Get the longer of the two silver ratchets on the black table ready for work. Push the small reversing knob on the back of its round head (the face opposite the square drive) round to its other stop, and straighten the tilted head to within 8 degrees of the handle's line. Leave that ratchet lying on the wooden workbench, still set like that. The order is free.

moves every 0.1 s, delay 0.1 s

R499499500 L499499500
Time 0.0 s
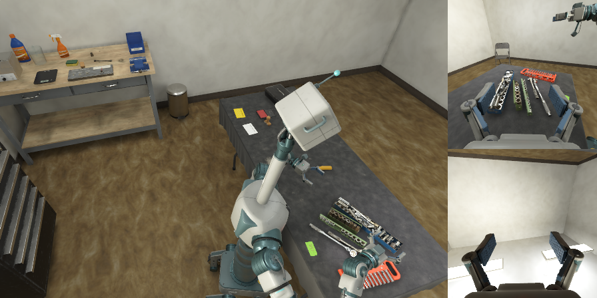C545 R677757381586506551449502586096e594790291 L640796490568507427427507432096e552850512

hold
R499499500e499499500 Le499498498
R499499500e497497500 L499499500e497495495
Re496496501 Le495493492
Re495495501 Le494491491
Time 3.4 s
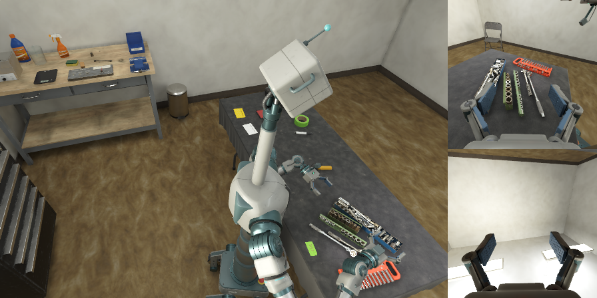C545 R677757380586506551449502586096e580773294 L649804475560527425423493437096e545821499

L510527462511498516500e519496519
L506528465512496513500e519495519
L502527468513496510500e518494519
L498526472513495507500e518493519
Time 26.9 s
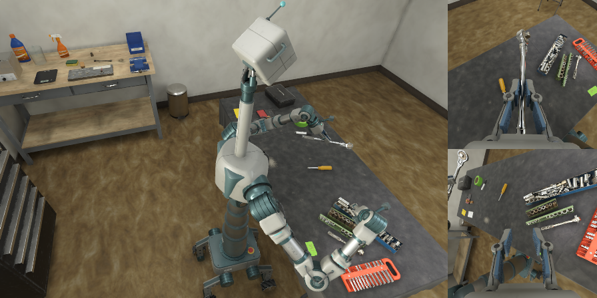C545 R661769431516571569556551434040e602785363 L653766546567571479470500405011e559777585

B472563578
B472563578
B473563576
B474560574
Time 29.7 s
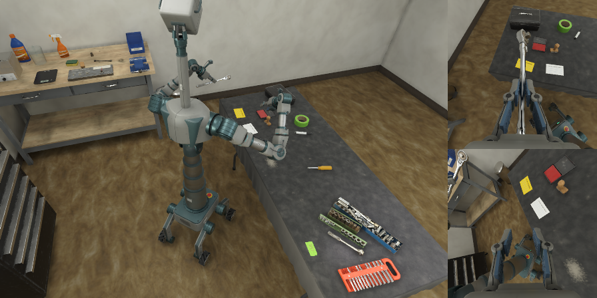C545 R575769627462571559586551495040e583785538 L487766700562571534548501412011e394777660

B550536534
B552537535
B553538536
B555540538
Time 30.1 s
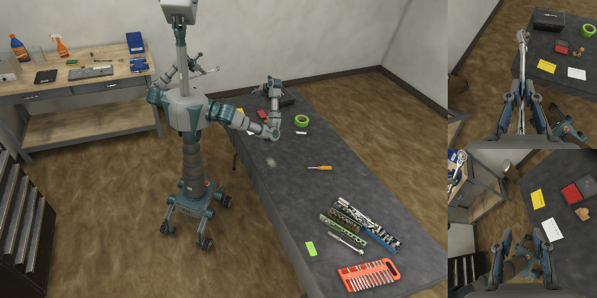C545 R562769665456571555586551504040e580785577 L467766729558571540557501418011e378777679

B556541539
B557541539
B558542540
B559543540
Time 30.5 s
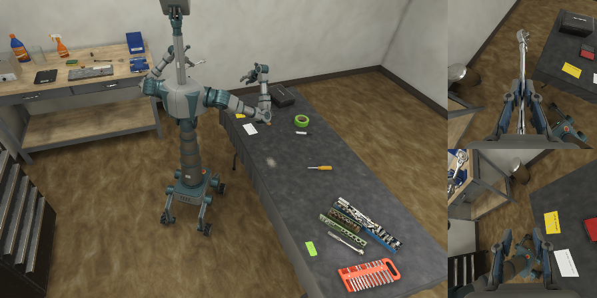C545 R543769707449571549585551514040e570785622 L440766759552571547566500425011e359777699

B560543541
B560543541
B559543541
B558543540
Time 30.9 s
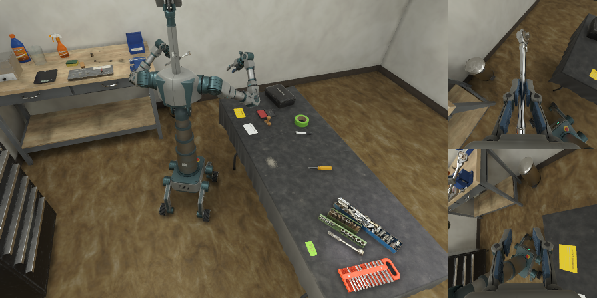C545 R517769749444571542582551525040e555785668 L409766787546571553575500434011e335777718

B558543540
B557542539
B556540538
B555539538
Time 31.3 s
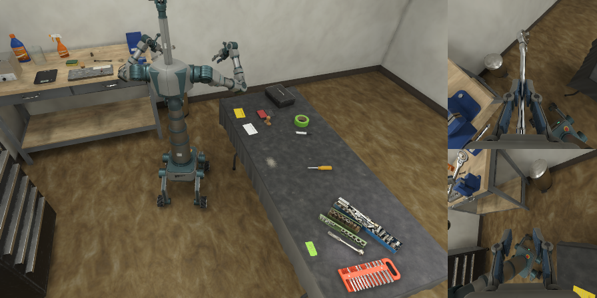C545 R486769787439571535579551535040e534785711 L374766811539571559583500444011e310777733

B553538537
B551537535
B549535533
B547534532
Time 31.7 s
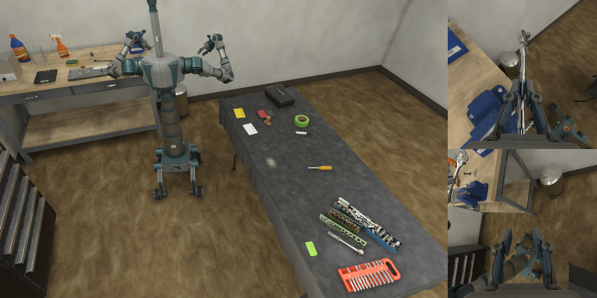C545 R454769817435571528574551543040e511785747 L340766829532571563589500454011e285777744

B544532530
B541529528
B539527526
B536525524
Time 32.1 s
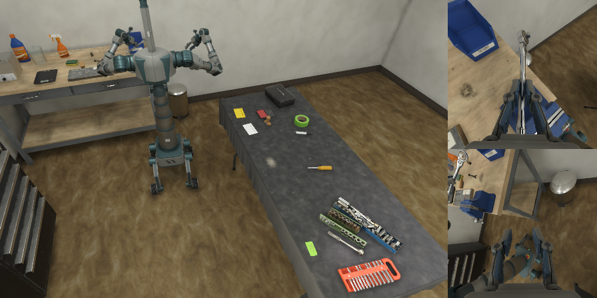C545 R425769840433571521570551550040e488785775 L310766841526571565593500462011e264777751

B532523522
B528520520
B525517517
B522515514
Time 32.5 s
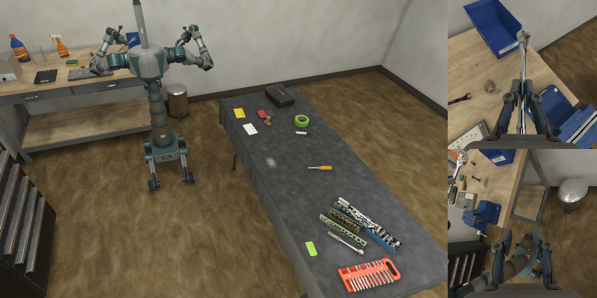C545 R402769855432571517566551555040e470785795 L288766848522571567595500469011e248777755

B518512512
B514509510
B510507507
B506504504
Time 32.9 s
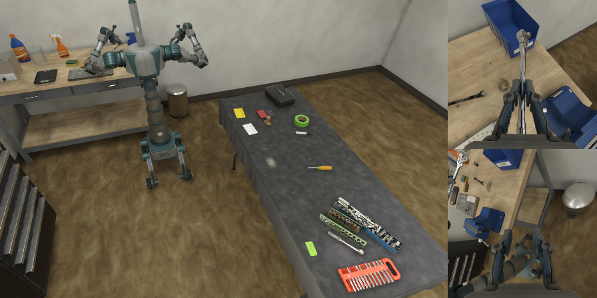C545 R389769862431571514564551557040e459785805 L275766851519571568596500473011e239777757

hold
hold
L503499499
L503508500
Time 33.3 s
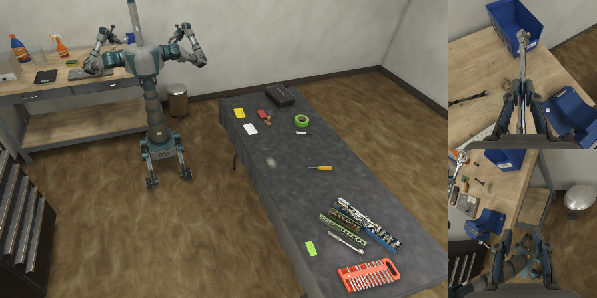C545 R387769863431571514564551558040e457785807 L273766851519571568596500473011e237777757

L503520501
L504531501
L505537501500500500500
L505540500
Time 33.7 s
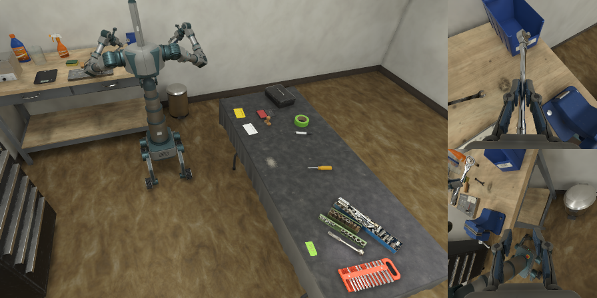C545 R387769864431571514564551558040e457785807 L275775852519571568596500473011e238781754

L505540500
L504540500
L502538500
L501531499
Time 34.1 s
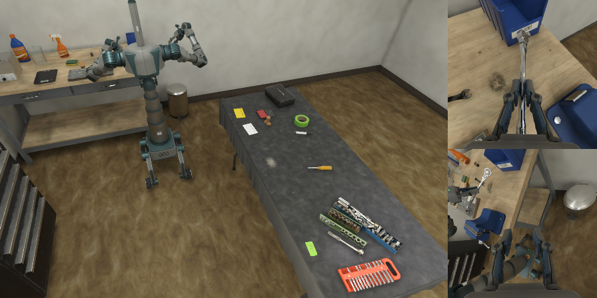C545 R387769864431571514564551558040e457785807 L277794853519571568596500473011e241789748

L500522498
L500510498
hold
hold
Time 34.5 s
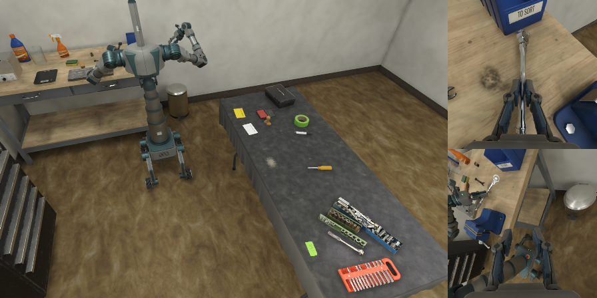C545 R387769864431571514564551558040e457785807 L277805853519571568596501473011e243793745

hold
hold
L499497499
hold
L500497499
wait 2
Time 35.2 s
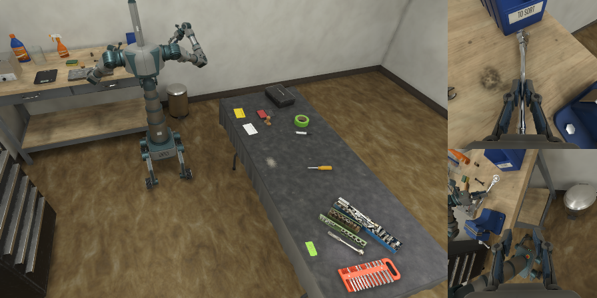C545 R387769864431571514564551558040e457785807 L277805853519571568596501473011e243793745

hold
L499505498
L498513498
L497513498
L498508498
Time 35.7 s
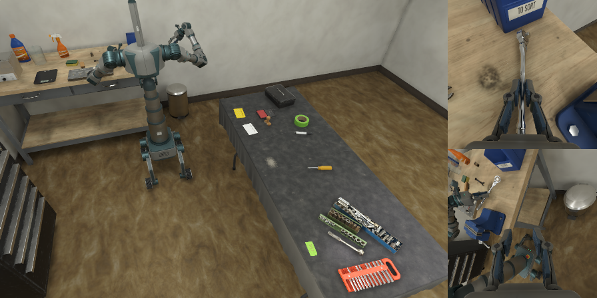C545 R387769864431571514564551558040e457785807 L277808853519571568596501473011e243794744

L499504498
L499501498
L499500498499500500500
hold
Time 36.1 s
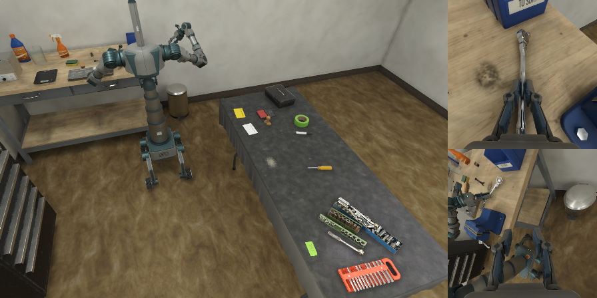C545 R387769864431571514564551558040e457785807 L276811853519571568596501473011e243795742

hold
L500501499499500500529
hold
hold
L499498499
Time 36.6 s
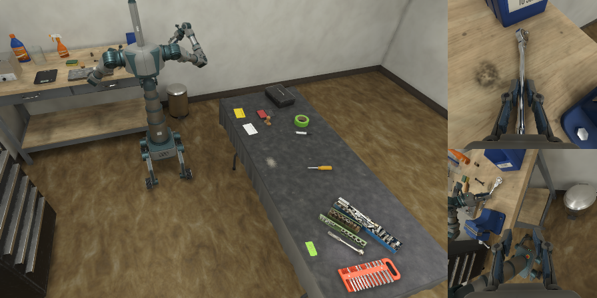C545 R387769863431571514564551558040e457785807 L276812853519571567596500473023e243795743

hold
hold
L499494497501500500505
L499485495
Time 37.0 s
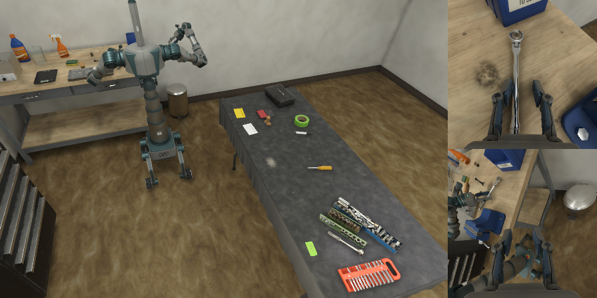C545 R387769864431571514564551558040e457785807 L276811853519571567596500473040e243795743

L498475491500500500500
L496466486
L495462482e490490499
L495462479
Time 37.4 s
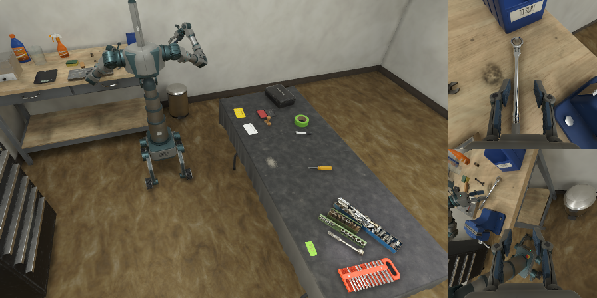C545 R387769864431571514564551558040e457785807 L275802850519571568596500473045e240792742

L495466480
L494472483
L496481487
hold
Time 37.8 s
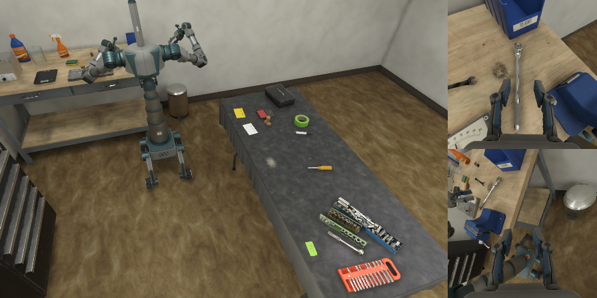C545 R387769863431571514564551558040e457785807 L273788842519571568596500473045e235787740

hold
hold
hold
hold
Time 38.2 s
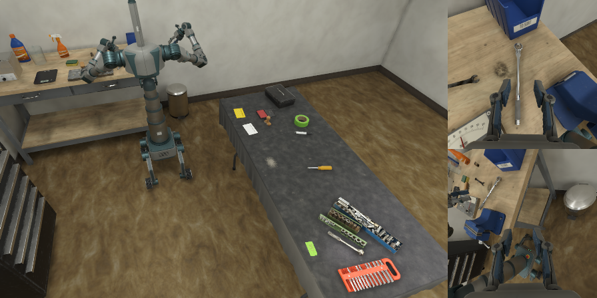C545 R387769864431571514564551558040e457785807 L273786840519571568596500473045e234786740

hold
hold
hold
hold
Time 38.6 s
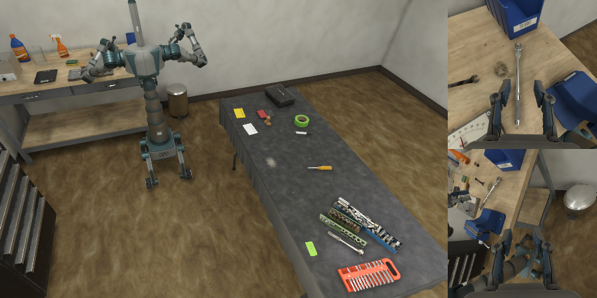C545 R387769864431571514564551558040e457785807 L273786840519571568596500473045e234786740

hold
hold
hold
hold
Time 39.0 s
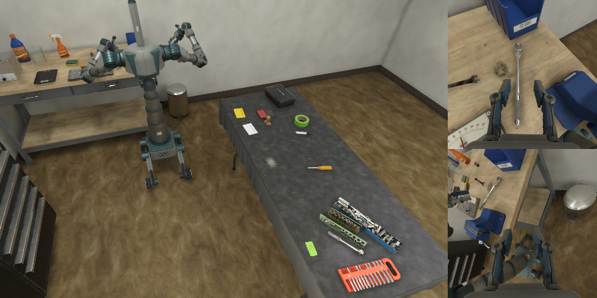C545 R387769864431571514564551558040e457785807 L273786840519571568596500473045e234786740

done
